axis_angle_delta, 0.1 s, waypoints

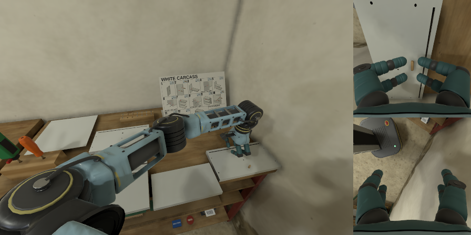R 346 -228 191, 0 0 -100, 97 -24 0, 112, tips 19 -66 131, 19 66 131, -19 66 131, -19 -66 131. L 599 76 51, 0 0 -100, 64 77 0, 17, tips 19 17 109, 19 -17 109, -19 -17 109, -19 17 109. Base. Head 37 38. Camera 124 50 555, 63 47 -61, 60 -80 0

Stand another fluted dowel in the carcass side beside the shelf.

right position: 0.0 0.0 0.0; thumb: 0.0 0.0 0.0; index: 0.0 0.0 0.0; middle: 0.0 0.1 0.0; ring: 0.0 0.0 0.0
left position: 0.0 0.1 -0.6; gripper: 1.7; thumb: 0.0 0.0 0.0; index: 0.0 0.0 0.0; middle: 0.0 0.0 0.0; ring: 0.0 0.0 0.0
base: -0.1 0.0 0.0
head: -0.2 0.0
